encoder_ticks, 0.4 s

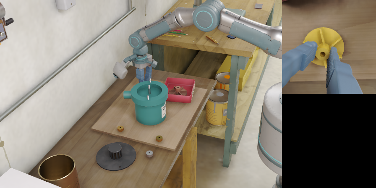R joints 2 69 53 0 58 12, 763 -24 44, -1 0 -100, 24 97 0, 24. Torso joints 204. Base. Camera -58 1294 1017, 45 -70 -55, -86 -50 -6
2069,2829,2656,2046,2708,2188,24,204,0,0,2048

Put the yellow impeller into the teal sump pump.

2070,2826,2659,2046,2708,2187,0,204,0,0,2048
